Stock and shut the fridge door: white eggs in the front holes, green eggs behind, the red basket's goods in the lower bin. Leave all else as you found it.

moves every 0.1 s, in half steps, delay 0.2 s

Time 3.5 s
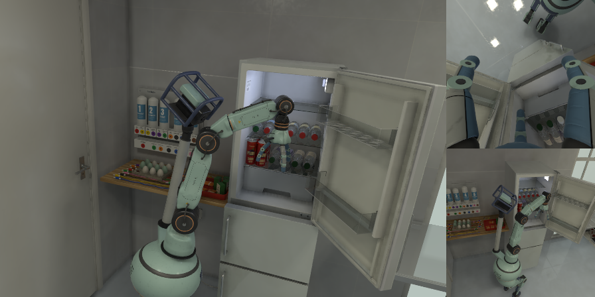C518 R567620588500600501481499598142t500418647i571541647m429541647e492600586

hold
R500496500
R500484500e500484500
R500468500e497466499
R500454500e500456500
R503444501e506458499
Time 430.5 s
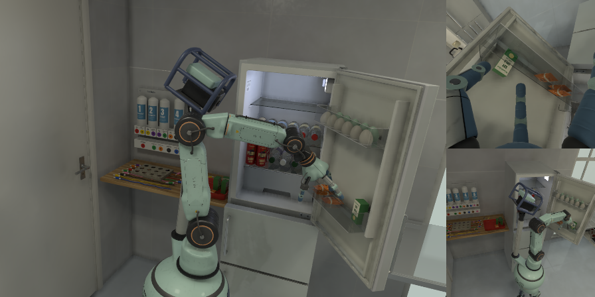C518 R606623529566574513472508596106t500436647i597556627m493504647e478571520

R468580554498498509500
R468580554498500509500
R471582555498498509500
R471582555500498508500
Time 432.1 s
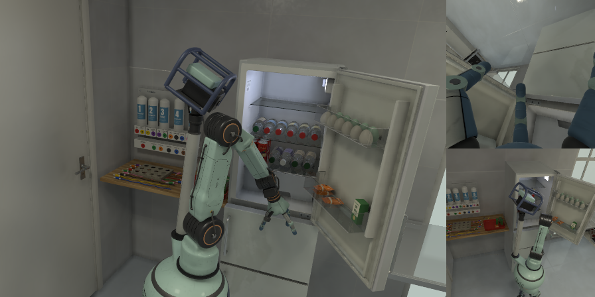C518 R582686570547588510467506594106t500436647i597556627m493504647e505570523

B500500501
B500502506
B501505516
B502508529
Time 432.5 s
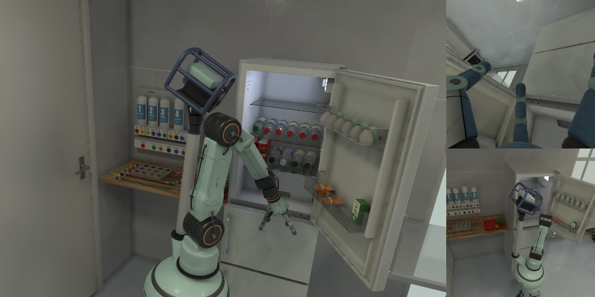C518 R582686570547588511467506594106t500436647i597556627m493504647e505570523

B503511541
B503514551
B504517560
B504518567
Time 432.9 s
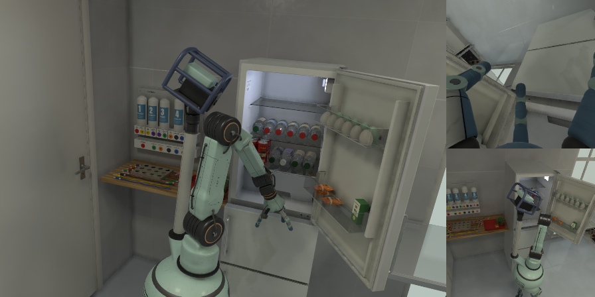C518 R578686579546588515460506591106t500436647i597556627m493504647e505570527

B504520573
B504521577
B504522578
B504522578
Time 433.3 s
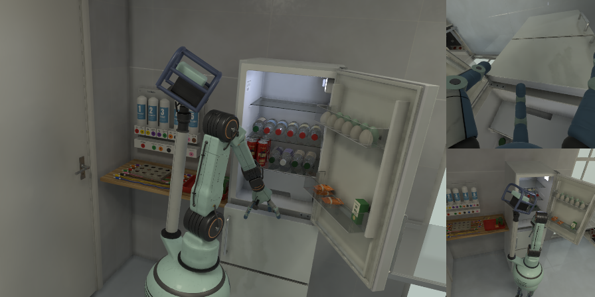C518 R565686602542588523443506582106t500436647i597556627m493504647e503570536

B504521576
R500500500 B504519572
B504518566
B503516558
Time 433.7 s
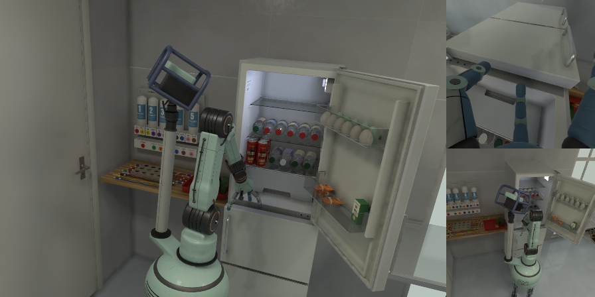C518 R543686625536588532425506566106t500436647i597556627m493504647e498570547

B503513549
B502510538
B502507527
B501504515
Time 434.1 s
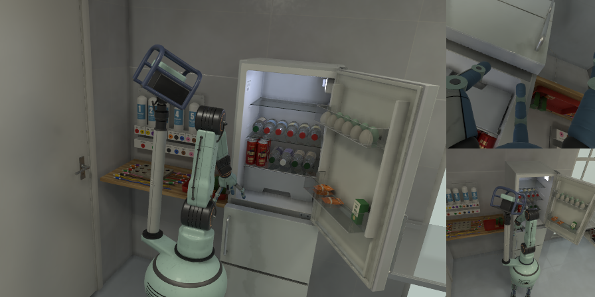C518 R521686640529588539414506551106t500436647i597556627m493504647e492570555

B502503509
B505505517
B510510534
B514514547
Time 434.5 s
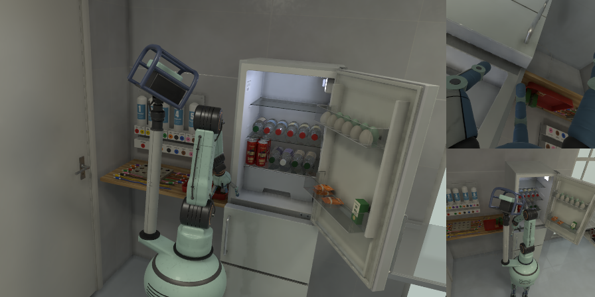C518 R516686643527588540412506547106t500436647i597556627m493504647e491570556

B515516550
B512513540
B506507522
hold
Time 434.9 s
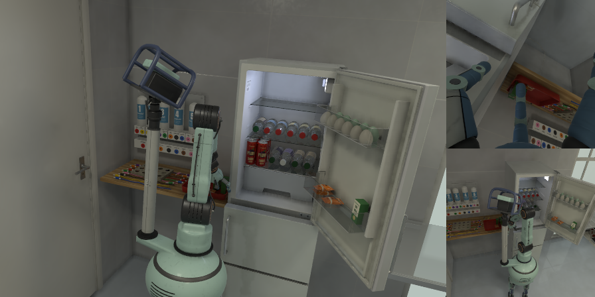C518 R501686655521588543406506534106t500436647i597556627m493504647e488570566

hold
hold
hold
hold
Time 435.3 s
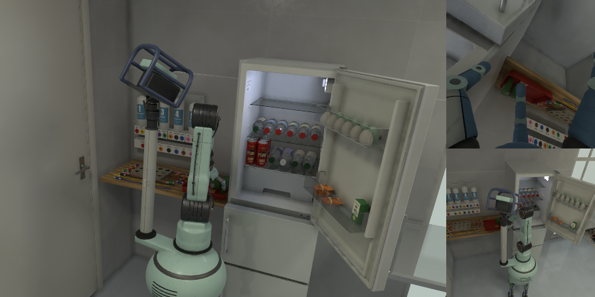C518 R499686655520587544406506532106t500436647i597556627m493504647e488571566

hold
hold
R490496525500498500500
R481490554501494498500
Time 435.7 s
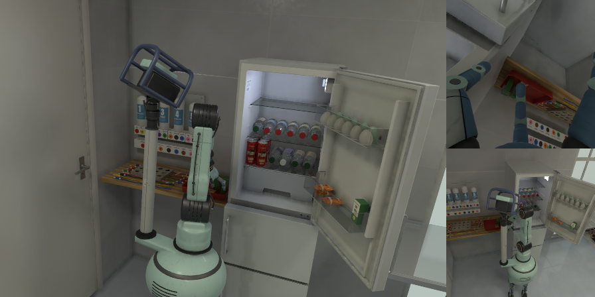C518 R499686656520588544406506532106t500436647i597556627m493504647e488570566

R474486576501492498500
R470484588501492498500
R465486594501492498500
R466488597501492498500
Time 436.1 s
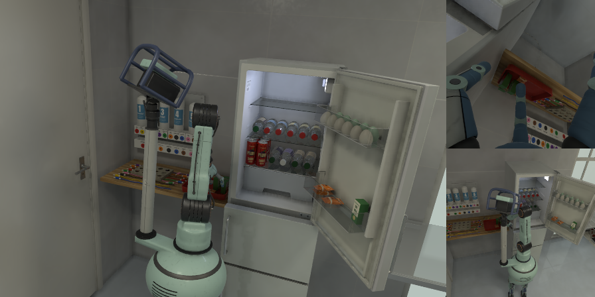C518 R495684666520587545404507529106t500436647i597556627m493504647e487572573

R470488598501494498500
R474490599503494500500
R483496601
R496500600
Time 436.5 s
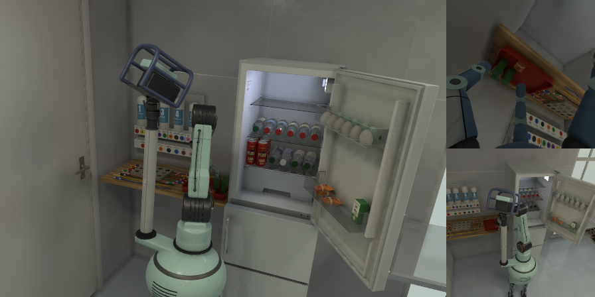C518 R488681686518587546403508524106t500436647i597556627m493504647e485576588

R513504601500502500500
R531506597500504500500
R547510589502506501500
R560514579502508501500
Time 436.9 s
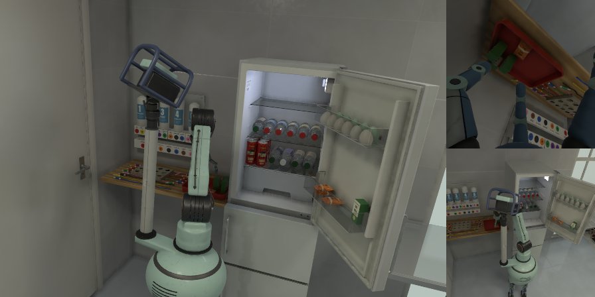C518 R487681708518587546403508523106t500436647i597556627m493504647e484584604

R568516570502510501500
R568516560502510501500
R559512545502508501500
R544508531502506501500
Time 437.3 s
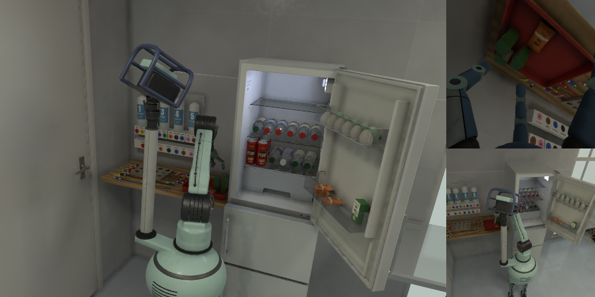C518 R498684726519587544404507528106t500436647i597556627m493504647e487595618

R523504516
R509502505
hold
hold
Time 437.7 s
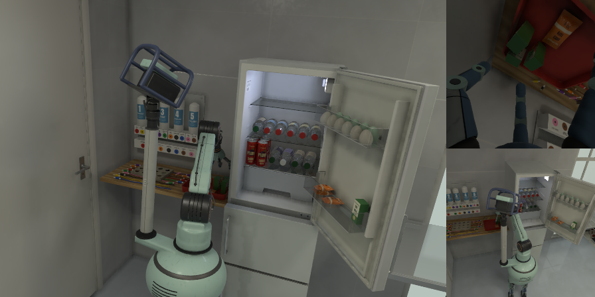C518 R508686733520588544406506532106t500436647i597556627m493504647e491601625

R505518519
R514538538500502500500
R516552548500504500500
R516554548500504500500
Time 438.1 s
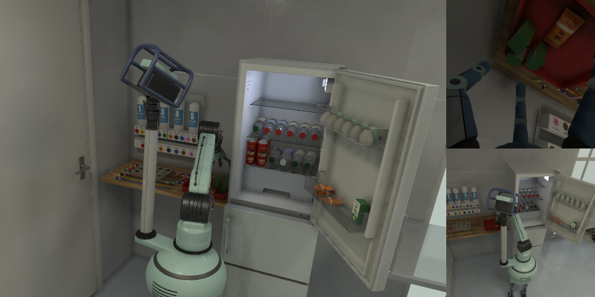C518 R508687735521587544406506532106t500436647i597556627m493504647e492603626

R513556533
R508556519
R504550508
R502546501
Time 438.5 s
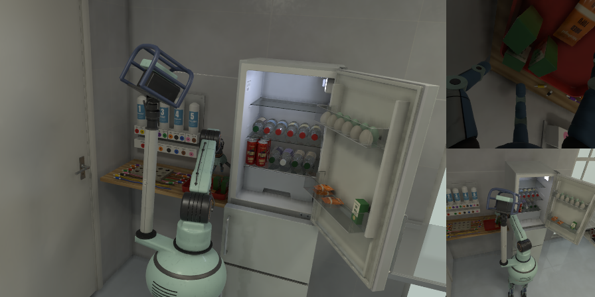C518 R512699744521588543406506535106t500436647i597556627m493504647e493616635

R500534500
R500524500
R502516497
R505512496
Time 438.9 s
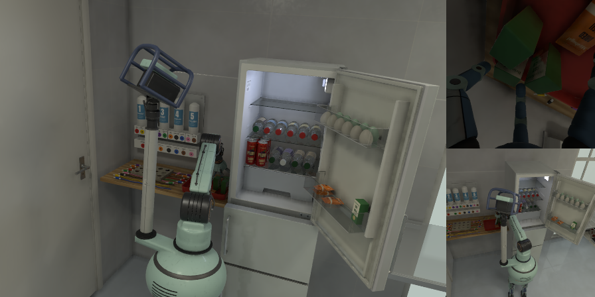C518 R512708745521588543406506535106t500436647i597556627m493504647e493621638

R506506499
R503502500
Rm499499500
hold
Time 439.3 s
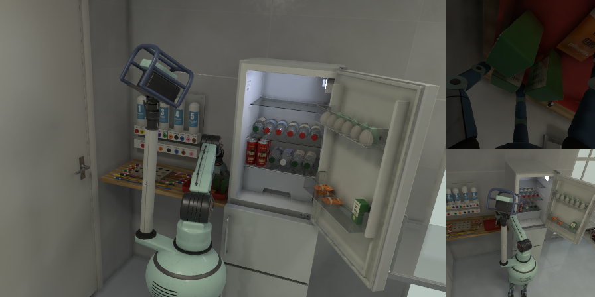C518 R513711745521588543406506535106t500436647i597556627m493504647e494621638

Rt500509501
Rt500514501
Rt500514501
Rt500511500
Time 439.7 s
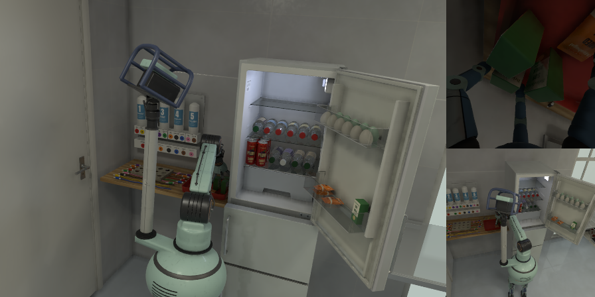C518 R513711745521588543406506535106t500438647i597556627m493504647e494621638

Rt500513500m501500500
Rt500514499m502498499
Rt500515499m503495498
Rt500514498m503491496
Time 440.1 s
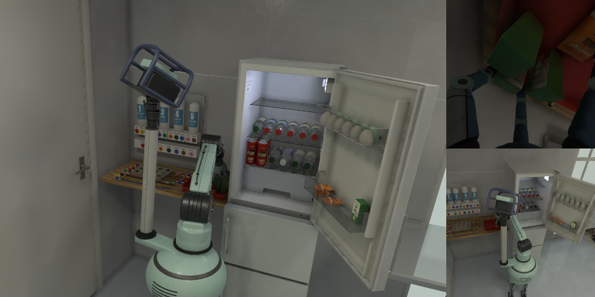C518 R513711745522587543406506535098t500452648i597556627m492507648e494621638

Rt500512498m504489496
Rt500510498m505488495
hold
hold
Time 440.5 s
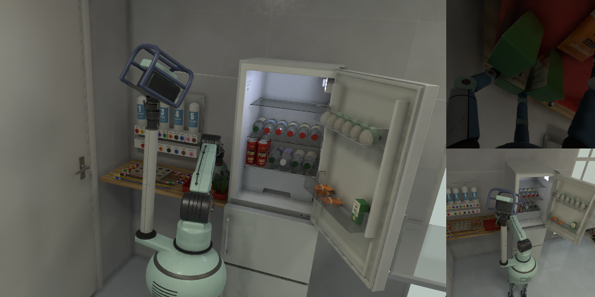C518 R513711745522587543406506535097t500455648i597556627m492509648e494621638

R500484500
R500464500
R500438500
R500420500
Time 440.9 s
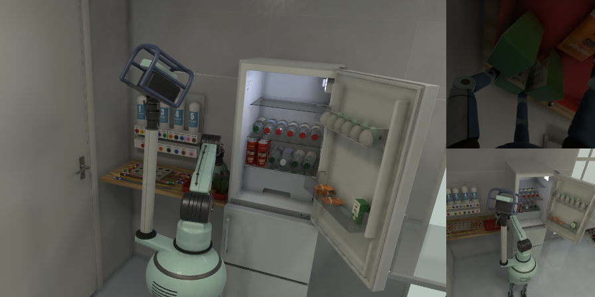C518 R513710745521588543406506535097t500455648i597556627m493509648e494621638

R500406500
R498398499
R495398496
R490398493
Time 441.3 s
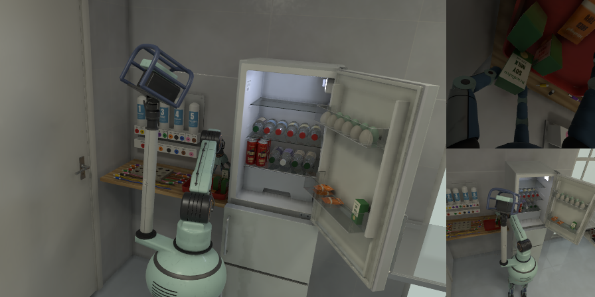C518 R513691745521587543406506535097t500455648i597556627m493509648e493613633

R481400485503498500500
R469400478506494499500
R459404471506492499500
R454408467506492499500
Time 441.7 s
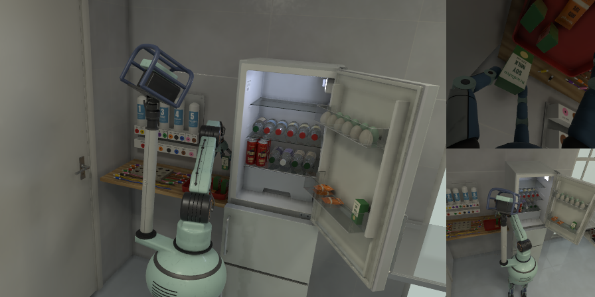C518 R511672743521587544406505534097t500455648i597556627m493509648e492607629

R454408467507494500500
R454408465507492500500
R456410459507492500500
R458410453507492500500
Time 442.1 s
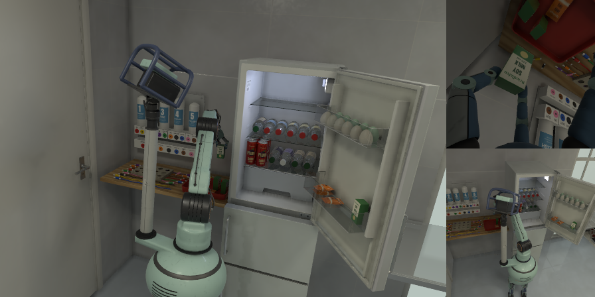C518 R501652737519585550404504529097t500455648i597556627m493509648e488595619

R462412448507494500500
R466414443504494501500
R469418438504492501500
R473418434507492500500
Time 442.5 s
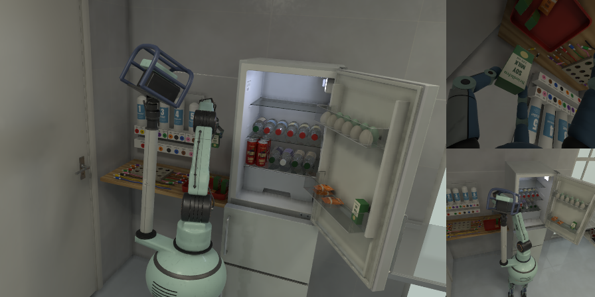C518 R492632727516581556403502524097t500455648i597556627m493509648e486584605

R478420427507494500500
R483426421504496501500
R491432417504496501500
R498438415504498501500
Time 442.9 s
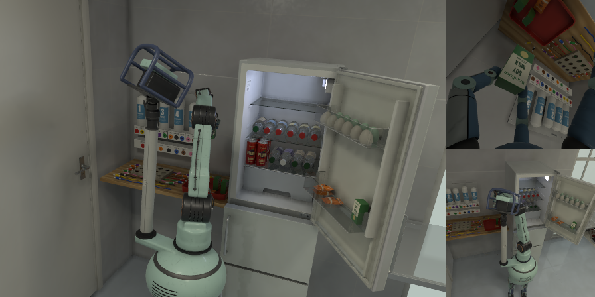C518 R486615713512579561402501519097t500455648i597556627m493509647e485576589

R505442408504500501500
R512450403503500500500
R520460399503502500500
R527470402501504498500
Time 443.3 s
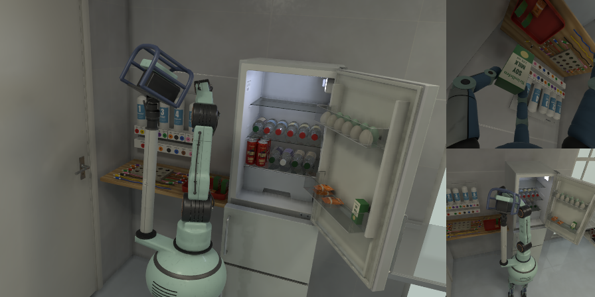C518 R486601694511576564402500517097t500455648i597556627m493509647e487571569

R534478400500506500500
R538486401498508499500
R541496401498512499500
R543504402497514498500
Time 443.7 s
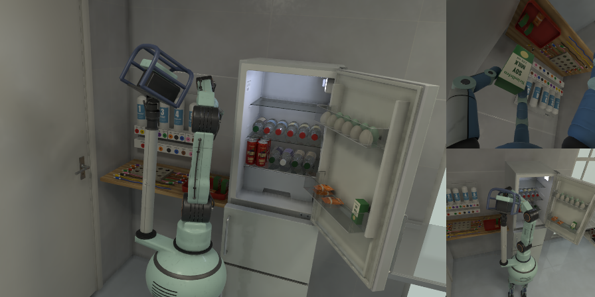C518 R491594672513575565402500520097t500455648i597556627m493509647e489570548

R544514403496514499500
R545520406494516498500
R544524407494518498500
R542530406493520500500
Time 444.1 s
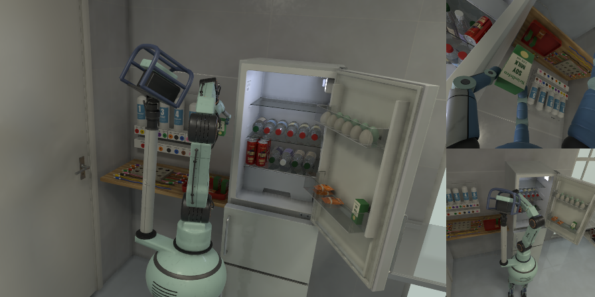C518 R501595651519575563404500528096t500455648i597556627m493509647e487573529

R538532408493520500500
R532532416493518500500
R526528434493514500500
R519520452494512498500
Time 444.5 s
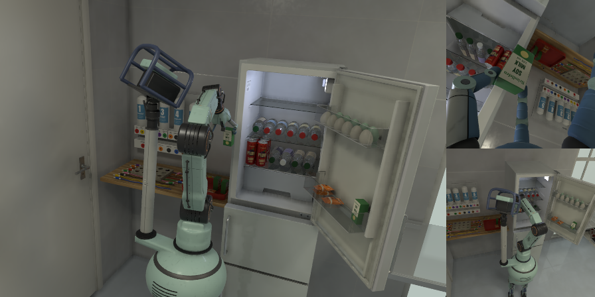C518 R511602629529578556410502543096t500455648i597556627m493509647e478581511

R511510476
R503504492
hold
hold
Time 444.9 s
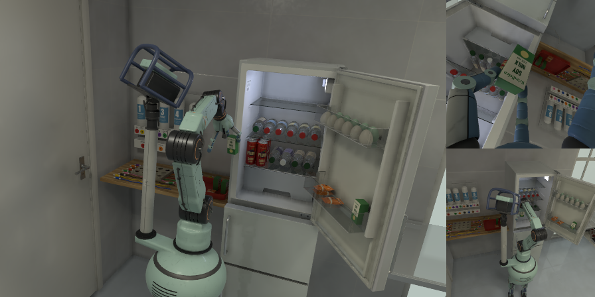C518 R515606620533579552413504548096t500455648i597556627m493509647e474583507

R500498500
B499497496
B498493489
B497488480
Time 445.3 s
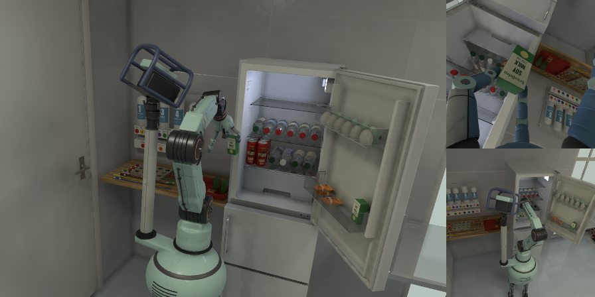C518 R515606620533579552413505549096t500455648i597556627m493509647e475583507

B496483472
B495478465
B494474459
B493471454
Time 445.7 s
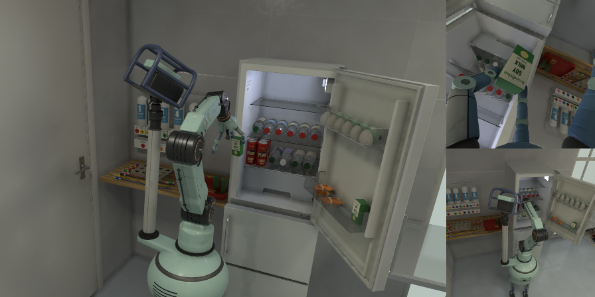C518 R521606615536579550415505553096t500455648i597556627m493509647e476583505

B492468449
B491466445
B491465443
B490463441
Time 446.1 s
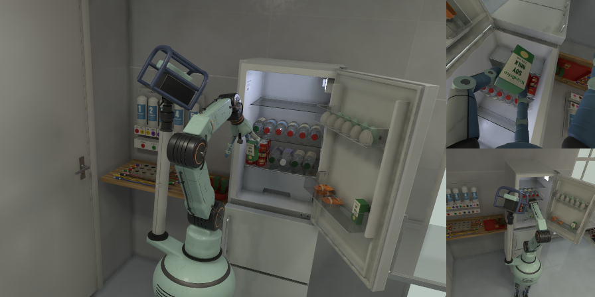C518 R538606601542579545423505564096t500455648i597556627m493509647e478583498

B490464441
B491464442
B491465444
B492467448
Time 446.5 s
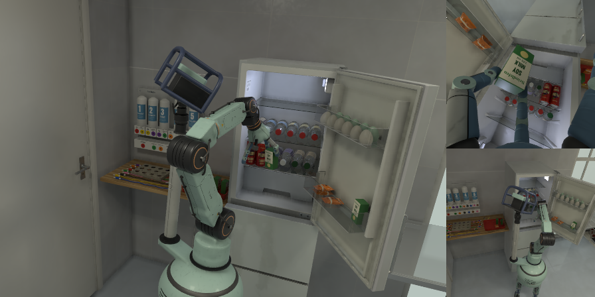C518 R557606580549579537436504576096t500455648i597556627m493509647e479583489

B492470451
B493474457
B494478463
B496481469
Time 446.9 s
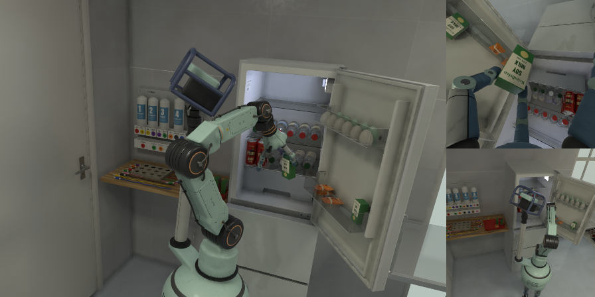C518 R571606557554579528449504586096t500455648i597556627m493509647e479583480

B497486477
B498491485
hold
hold
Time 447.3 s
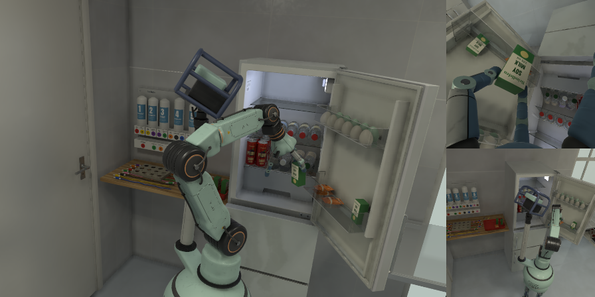C518 R577606544557579523457504590096t500455648i597556627m493509647e478583476

hold
hold
hold
hold
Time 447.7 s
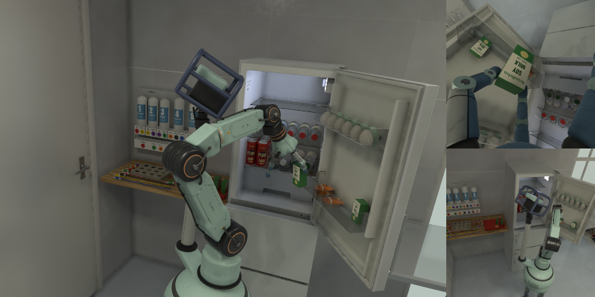C518 R577606543557579522458505591096t500455648i597556627m493509647e478583475

hold
R520500484500508500500
R545500465500518500500
R563498453500524500500
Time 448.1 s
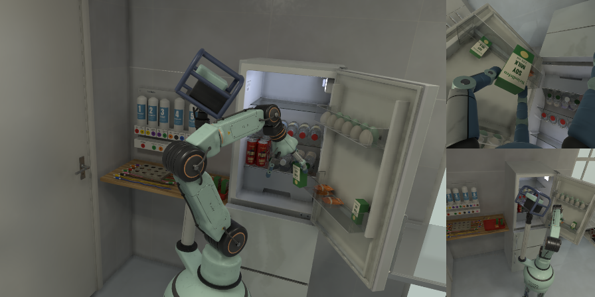C518 R577606542557579522458505591096t500455648i597556627m493509647e478583475

R573498446500528500500
R577500442500530498500
R573500444498528498500
R559498455498522500500
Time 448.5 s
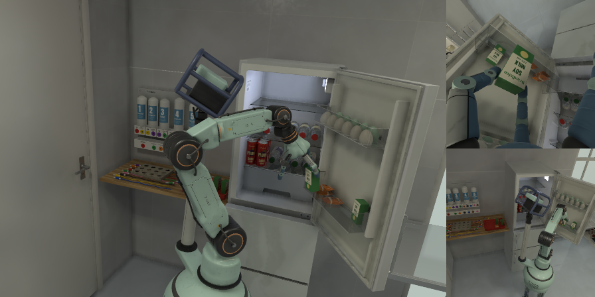C518 R590606533559579513473504596096t500455648i597556627m493509647e476580492

R543498467500518500500
R522500483500510498500
hold
hold
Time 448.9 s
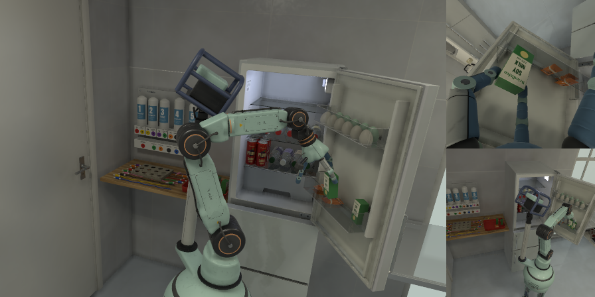C518 R603606523561580503490504599096t500455648i597556627m493509647e482576502

hold
R526502503498496504500
R552504507496490510500
R568508510496486514500
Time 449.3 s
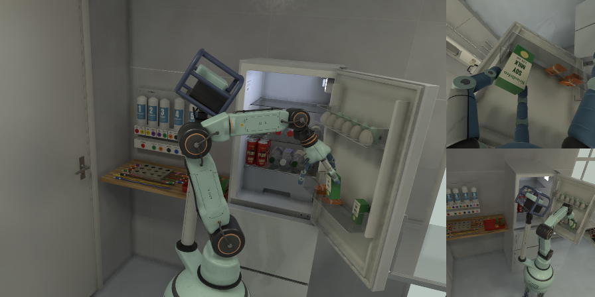C518 R604606522561579502491504600096t500455648i597556627m493509647e485575504

R570510508496486514500
R560520507496488512500
R546532505498492508500
R524548503500496504500
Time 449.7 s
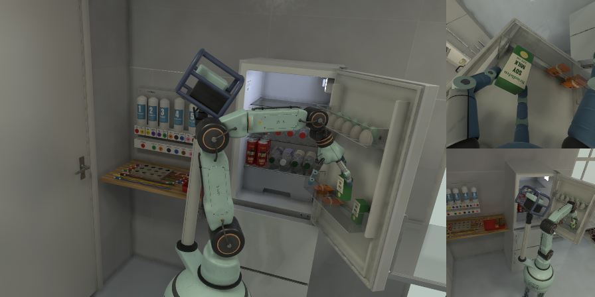C518 R616608524553584504482506598096t500455648i597556627m493509647e499571508

R506560500
R498560500
R498554500
R500546500
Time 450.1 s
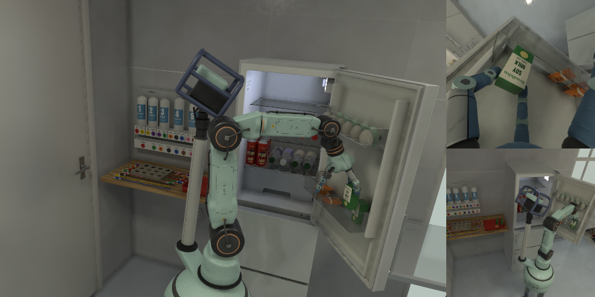C518 R623618525550587506478506597096t500455648i597556627m493509647e506570509

R500536500498500502500
R500526500498500504500
R500518500
R500516500500498504500
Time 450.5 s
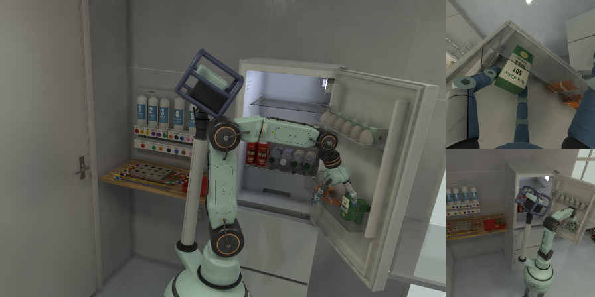C518 R623628525549587505479506597096t500455648i597556627m493509647e506570509

R498514500
R500508500500500502500
R500502500
hold
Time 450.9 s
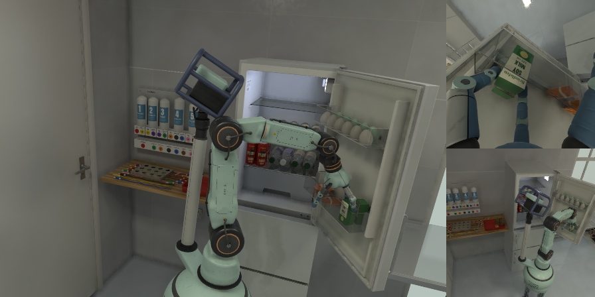C518 R623632525547588505477506597096t500455648i597556627m493509647e507570509

hold
Rt500486500m496502500
hold
Rt500486499
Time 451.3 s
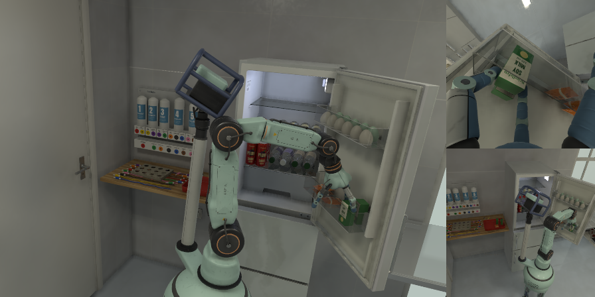C518 R623633525547588505478506597097t500454648i597556627m493509647e508570509

Rt500486498m496502500
Rm497499500
Rt500496500
Rt500502500m499498500
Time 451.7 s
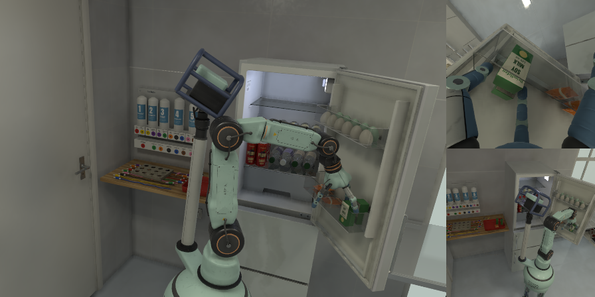C518 R623632525547588505478506597112t500435647i597556627m489510647e508570509

Rt500504500
hold
hold
R500486502500500498500
R498468504502500496500
